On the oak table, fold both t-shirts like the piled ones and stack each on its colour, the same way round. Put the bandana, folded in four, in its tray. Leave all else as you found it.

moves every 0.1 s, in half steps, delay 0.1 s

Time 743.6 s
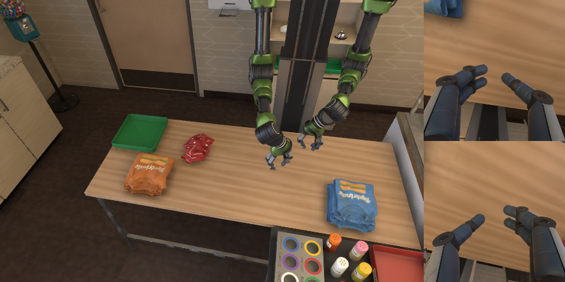C547 R546753451500600500402500482030t500476646i512523647m488523647e533688537 L587753474500600500401501517022t500520646i512481647m488481647e647695546

B484435430
B484436431
B485438434
B486442439
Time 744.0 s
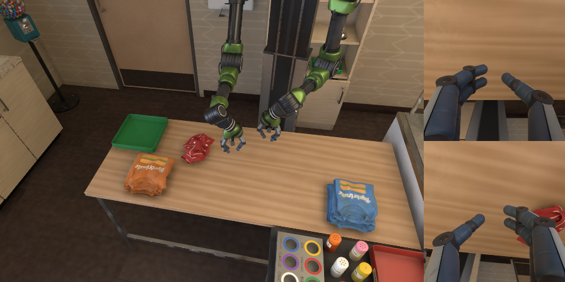C547 R498753481500600500400500503030t500476646i512523647m488523647e504688567 L543753495501600499407501537022t500520646i512481647m488481647e617695552

B488448445
B489455451
B491462459
B494470469
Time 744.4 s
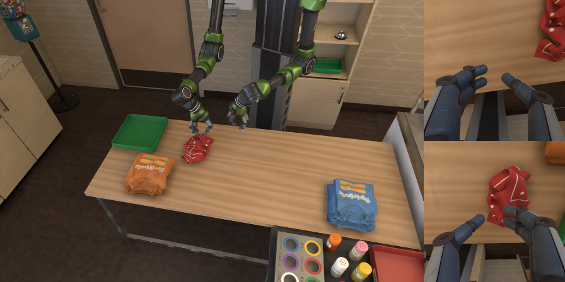C547 R465753510500600500402500519030t500476646i512523647m488523647e486688592 L512753518501600499414501551022t500520646i512481647m488481647e596695561

B496480479
B498490489
hold
hold
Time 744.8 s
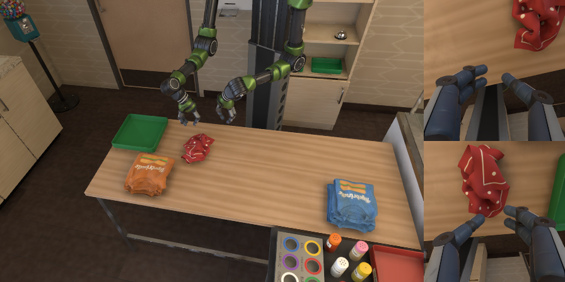C547 R455753521500600500403500524030t500476646i512523647m488523647e482688599 L503753526501600499417501556022t500520646i512481647m488481647e590695564

hold
hold
hold
hold
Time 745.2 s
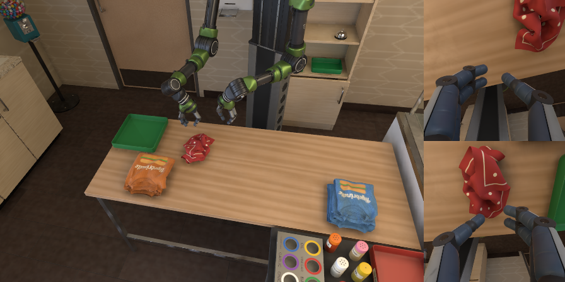C547 R457753520500600500403499524030t500476646i512523647m488523647e482688599 L504753525500600500417500555022t500520646i512481647m488481647e590695564

hold
hold
hold
R511516491494500503500t500501500 L504508502
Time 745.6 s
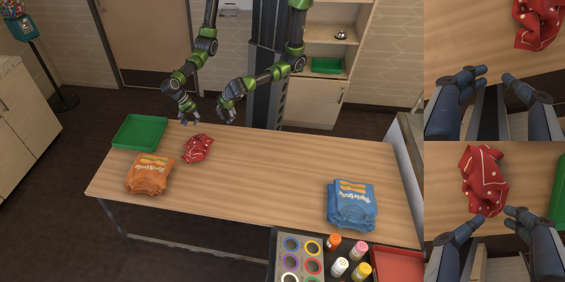C547 R456753521500600500403500524030t500476646i512523647m488523647e482688599 L503753526500600499417501555022t500520646i512481647m488481647e590695564

R519536482486498503500i500499500m500499500 L504516504
R524550476480498504500 L505522506
R524554474478498504500t500501500 L505524506
R524552474480498504500 L507524505
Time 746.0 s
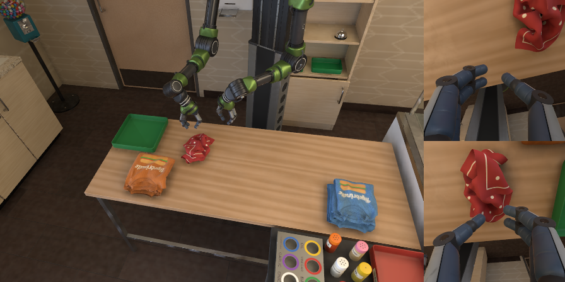C547 R458757518498600495403500523028t500477646i512522647m488522647e483688600 L504755525500600500417501555022t500520646i512481647m488481647e591695564

R522550476482500504500 L507526505
R518548478484500503500 L506526503
R514544481486500503500i500499500m500499500 L506526503
R513542485488498503500 L507526505500498500500
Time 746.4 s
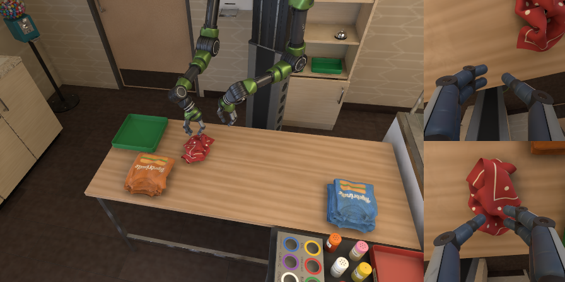C547 R461766514497599485403500523027t500477646i512522647m488522647e484688600 L505759526500600500417501555022t500520646i512481647m488481647e591695564

R509538489 L505524506
R505536493 L505524506
R502534496 L505524506
R500532498 L506526503
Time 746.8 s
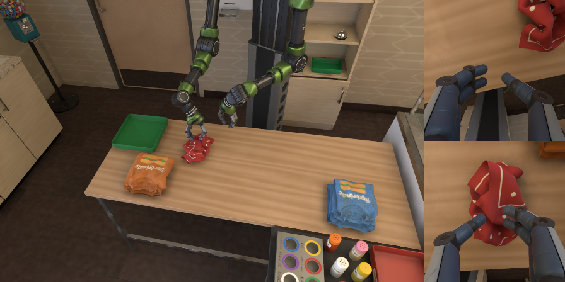C547 R463773511496598480402500522027t500477646i512521647m488521647e484687598 L505764527501600500416501555022t500520646i512481647m488481647e591695564

R500530498 L507526505
R500528498 L507526505
R500524498 L505524506
R502524500 L507526505
